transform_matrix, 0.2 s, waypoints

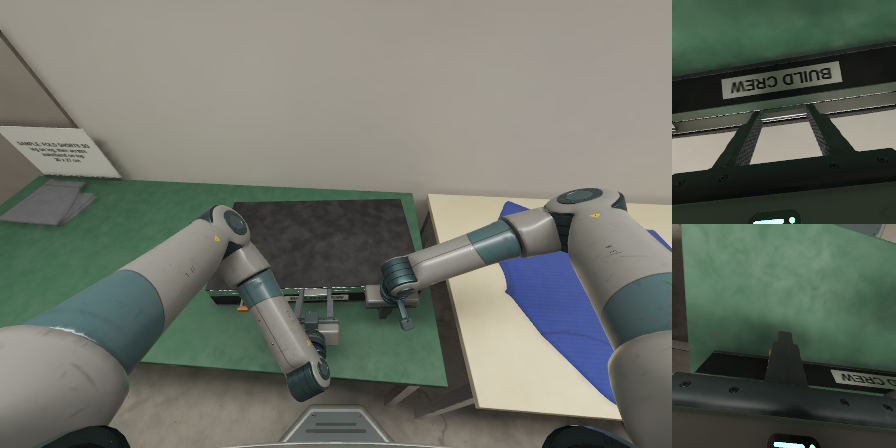R 434 -140 55, 7 0 -100, -2 100 0, 0. L 473 59 104, 90 2 -44, -2 100 0, 70. Base. Head 0 49. Camera 134 -2 808, 66 0 -75, 0 -100 0
right matrix: -0.997 -0.021 0.074 0.434 -0.020 1.000 0.005 -0.140 -0.074 0.003 -0.997 0.055; gripper: 0.000
left matrix: -0.444 -0.023 0.896 0.473 -0.011 1.000 0.020 0.059 -0.896 -0.001 -0.444 0.104; gripper: 0.070
base: 0.000 0.000 0.000
head: 0.000 0.849

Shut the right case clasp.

right matrix: -0.998 -0.020 0.065 0.448 -0.020 1.000 0.005 -0.140 -0.065 0.003 -0.998 0.044
left matrix: -0.441 -0.017 0.897 0.473 -0.006 1.000 0.016 0.060 -0.898 0.002 -0.441 0.104; gripper: 0.063
